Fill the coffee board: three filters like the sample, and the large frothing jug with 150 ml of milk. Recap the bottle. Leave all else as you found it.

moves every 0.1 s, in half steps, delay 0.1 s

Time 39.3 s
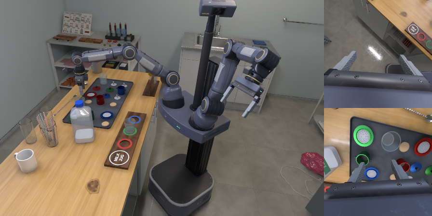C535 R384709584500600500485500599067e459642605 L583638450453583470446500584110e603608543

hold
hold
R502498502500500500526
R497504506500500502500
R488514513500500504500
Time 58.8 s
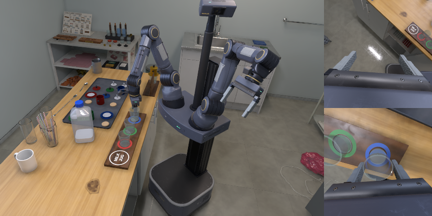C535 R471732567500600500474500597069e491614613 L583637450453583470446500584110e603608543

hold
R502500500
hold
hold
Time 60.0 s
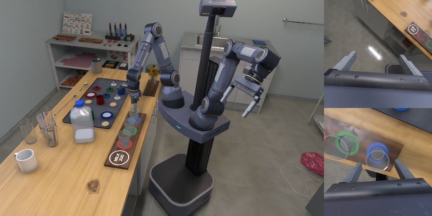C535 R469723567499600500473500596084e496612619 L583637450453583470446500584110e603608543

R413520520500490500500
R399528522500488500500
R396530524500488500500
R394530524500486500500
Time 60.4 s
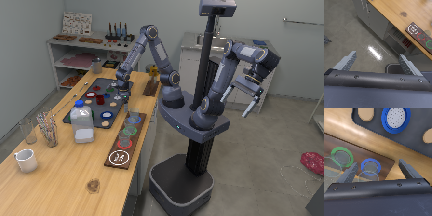C535 R451727571500600500466500594105e489615616 L583637450453583470446500584110e603608543

R392532523500486500500
R401532522500488502500
R409534521500488502500
R432536516500492502500
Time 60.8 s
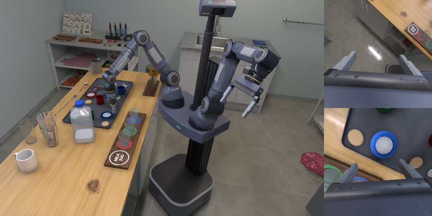C535 R429734575500600500457500590105e477623613 L583637450453583470446500584110e603608543

R465536508500496502500
R490526503
R500512502
R502502500
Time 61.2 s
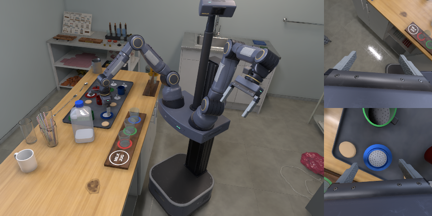C535 R422740577500600500454500589105e470629611 L583637450453583470446500584110e603608543

R502498500500500500500
hold
hold
R502510500
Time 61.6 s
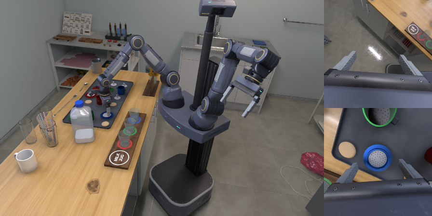C535 R422740577500600500454500589105e470629611 L583637450453583470446500584110e603608543

R502524500
R502538500
R502542500
R502538502
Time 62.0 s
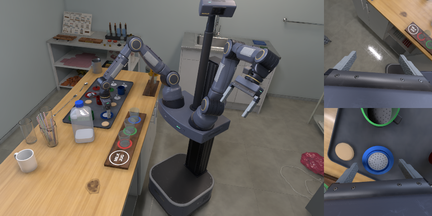C535 R422746577500600500454500589105e468632609 L583637450453583470446500584110e603608543

R502526502
hold
R502502500
hold
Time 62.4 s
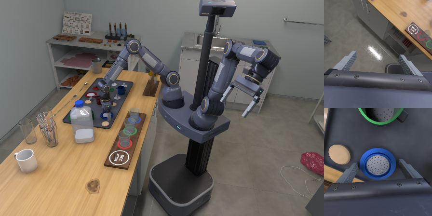C535 R422751577500600500455500589105e465634608 L583637450453583470446500584110e603608543

R502498500500500500481
hold
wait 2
R500500502
hold
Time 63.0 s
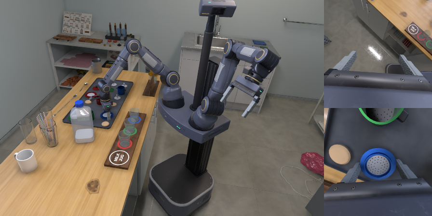C535 R422751577500600500455500589090e465634608 L583637450453583470446500584110e603608543

R500492502
R502478502
R502450500
R502422500
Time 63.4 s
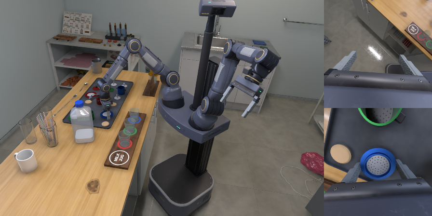C535 R422748577500600500455500589088e466634608 L583637450453583470446500584110e603608543

R508404499
R519398496500498500500
R543414493
R570436486500498500500
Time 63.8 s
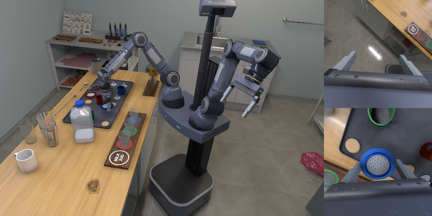C535 R424729576500600500454500589088e474625613 L583637450453583470446500584110e603608543

R595464483500496500500
R603484480500496500500
R607494481500496500500
R607496479500496498500
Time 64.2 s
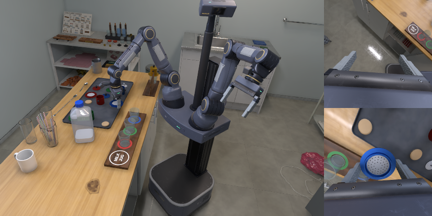C535 R443723572499600500452500588088e486617617 L583637450453583470446500584110e603608543

R605496480500496498500
R603496480500496500500
R588496484500496500500
R564496489
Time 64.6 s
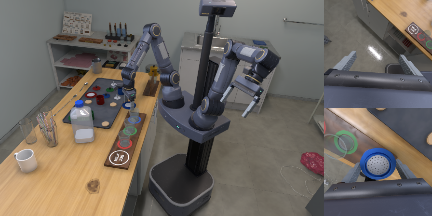C535 R464722568499600500449499586088e494613620 L583637450453583470446500584110e603608543

R533498494
R512500497
hold
hold
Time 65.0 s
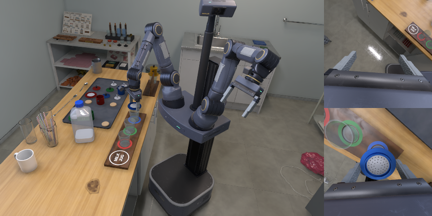C535 R471722567499600500449499586088e496612620 L583637450453583470446500584110e603608543

R500512502
R502526502
R502532502
R500528500
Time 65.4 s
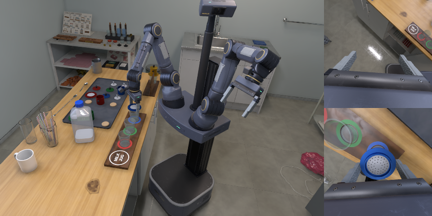C535 R471725567500600500449500586088e495613619 L583637450453583470446500584110e603608543

R500522500
R502516502498498500513
R502508502
R502502502500500500500
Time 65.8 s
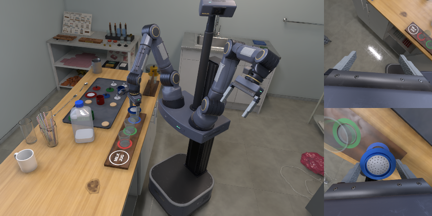C535 R471730567500600500448500586091e492614616 L583637450453583470446500584110e603608543

R500500500
R500496500
R500482502
R500464502
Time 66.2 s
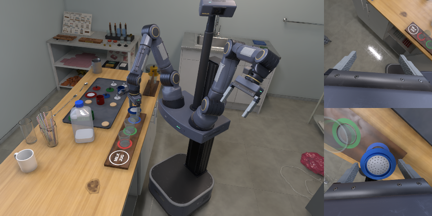C535 R470729567500600500448500586101e492614615 L583637450453583470446500584110e603608543

R495450505
R486444514500500500504
R462464534500502500500
R435490553500504500500
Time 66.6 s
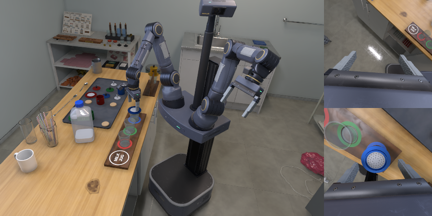C535 R468720568500600500448500586101e497612621 L583637450453583470446500584110e603608543

R418508567500504500500
R409510574500504500500
R408510576500504500500
R411510574500504500500
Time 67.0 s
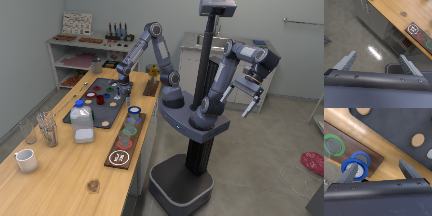C535 R451721582500600500451500587105e495613625 L583637450453583470446500584110e603608543

R411510574500504502500
R409510574500506502500
R409510574
R409510574502504500500
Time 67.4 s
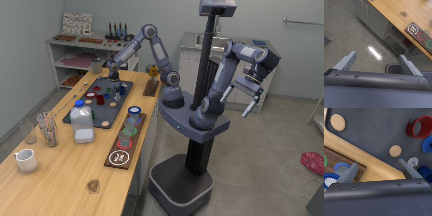C535 R432723597500600499454501589105e489616625 L583637450453583470446500584110e603608543

R408510576502504500500e449534508
R411510574500504500500
R411510574500506502500
R408508576
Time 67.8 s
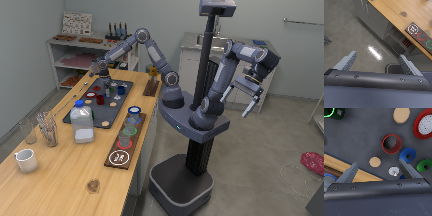C535 R415725610501600500456501590105e478623626 L583637450453583470447500584110e603608543

R409508574500504502500
R409510574500504502500
R409512574500506502500
R413514570
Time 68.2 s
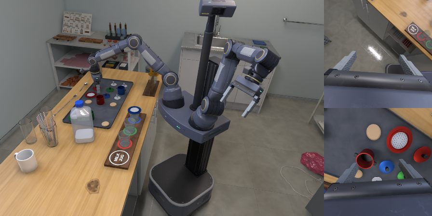C535 R394728628500600499459501591105e466634628 L583637450453583470447500584110e603608543

R426532562502504500500
R444552546
R467556526
R487544510
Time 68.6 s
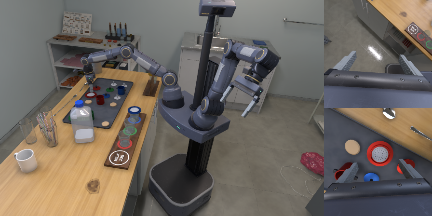C535 R379736639501600500461500592105e454652630 L583637450453583470447500584110e603608543

R500522500
hold
hold
hold
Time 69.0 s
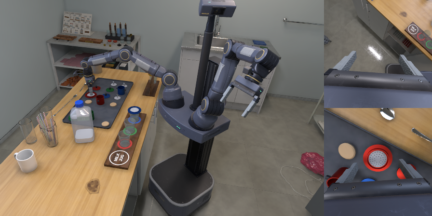C535 R379741639501600500461500592105e452657631 L583637450453583470446501584110e603608543

hold
hold
hold
R504496498
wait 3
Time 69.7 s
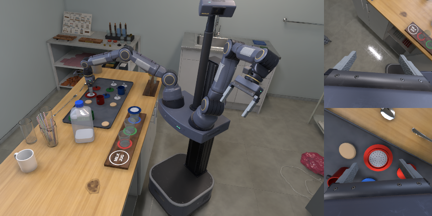C535 R379740639500600500461500592105e452656631 L583637450453583470446501584110e603608543

R502508500
R502522500
R502536500
R502542502
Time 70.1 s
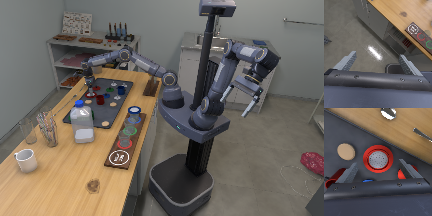C535 R379743639500600500461500592105e452657631 L583637450453583470446501584110e603608543

R504536500
R502524500
R502510498
hold
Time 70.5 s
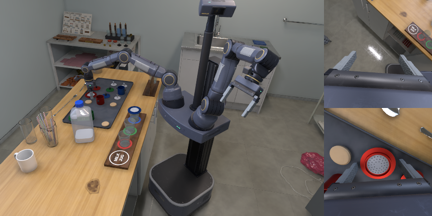C535 R379750639500600500461500592105e451661631 L583637450453583470446501584110e603608543

R502498500
R502498500500500502481
hold
hold
hold
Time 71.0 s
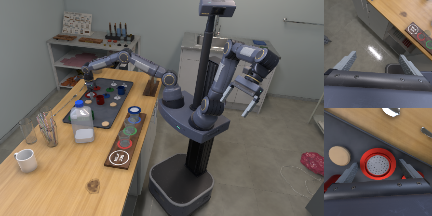C535 R379751639500600500461500592100e451661631 L583637450453583470446501584110e603608543

hold
hold
R502488500
R502472500
R504444500
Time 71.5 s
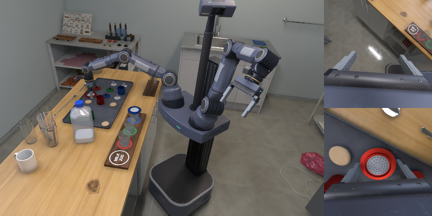C535 R379750639500600500461500592089e451661631 L583637450453583470446501584110e603608543

R504416498
R512402483
R527416459
R544446433
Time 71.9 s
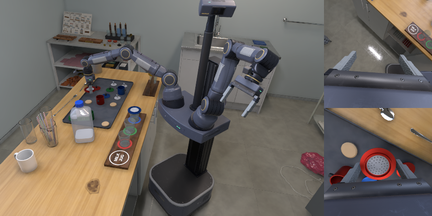C535 R379736638499600500462500592089e454653630 L583637450453583470446501584110e603608543

R556472416
R564486405
R566492401500498500500
R564492401
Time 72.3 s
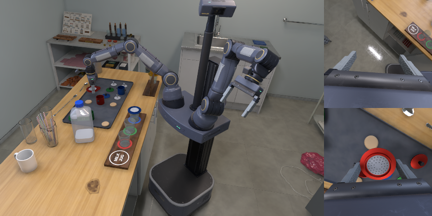C535 R390728622499600500461500592089e462639625 L583637450453583470446501584110e603608543

R564492399
R564492401
R564492403498498498500
R564492403
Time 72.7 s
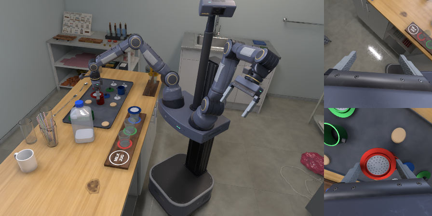C535 R402727602499600500461499592089e469630619 L583637450453583470446501584110e603608543

R562492405
R564492403500498500500
R564492403
R564492401
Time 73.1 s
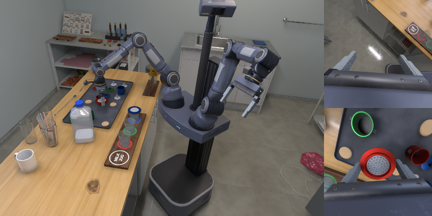C535 R415726581500600500460500591089e474625612 L583637450453583470446501584110e603608543

R564494401
R564494403
R563492407500498500500
R564492403
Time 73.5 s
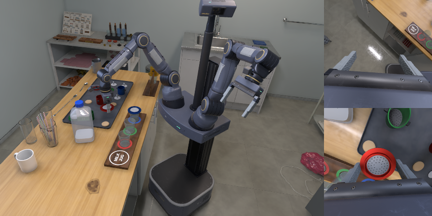C535 R428725561500600500459500591089e478623604 L583637450453583470446500584110e603608543

R562492405498498500500
R562494403
R562492403
R562492405500498500500
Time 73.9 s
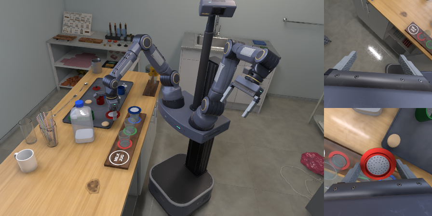C535 R441723540500600500458500591089e481623594 L583637450453583470446500584110e603608543

R562492405
R564494405
R561494407
R552494420498498500500
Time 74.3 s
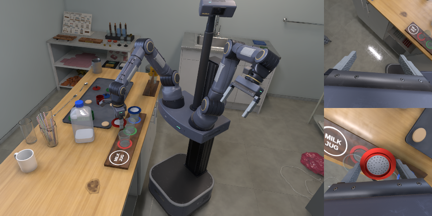C535 R454722520500600500457500590089e485626582 L583638450453583470446500584110e603608543

R537494442
R520496470
R509498489
hold
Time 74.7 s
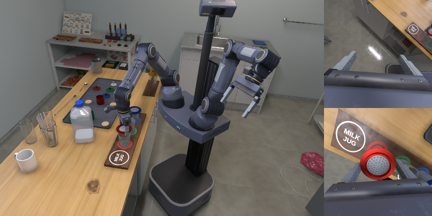C535 R462722507500600500456500590089e488628573 L583638449453583470446500584110e603608543

hold
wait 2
R500498504
R497500506
hold
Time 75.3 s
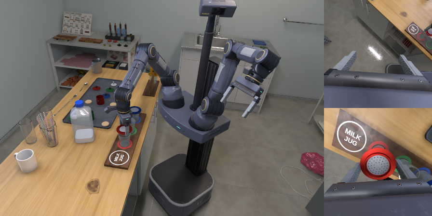C535 R462722507500600499456500590089e488628573 L583638450453583470446500584110e603608543

hold
hold
R502512502
R502524502502500500500
R500532502
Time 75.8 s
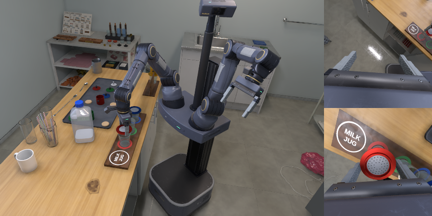C535 R462723507500600499456501590089e488629573 L583638450453583470446500584110e603608543

R500526502500500500500
R500522502
R502516502500500500512
R502508502
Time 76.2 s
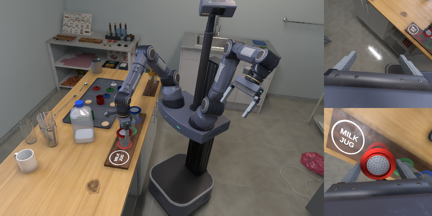C535 R462729507500600500456500590089e487631571 L583638449453583470446500584110e603608543

hold
R500498502498500500500
hold
hold
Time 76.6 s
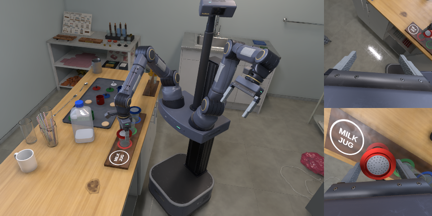C535 R462730507500600500457500590089e487631570 L583638450453583470446500584110e603608543

R502498502
hold
R502496502
R502484502
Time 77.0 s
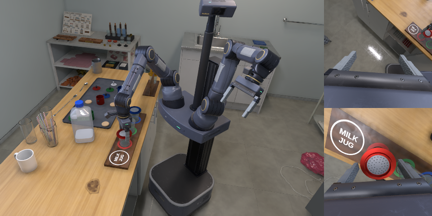C535 R462730507500600500457500590101e487631570 L583638450453583470446500584110e603608543

R500466504
R499448508
R496444518500498500504
R485462544
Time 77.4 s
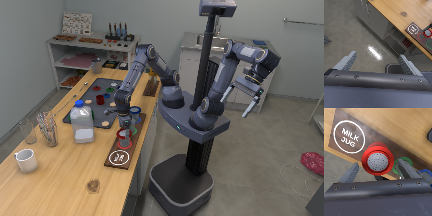C535 R462724508500600500457500590101e488629573 L583638449453583470446500584110e603608543

R473486573500496502500
R465502594498494504500
R459506604498494504500
R451508603498494502500
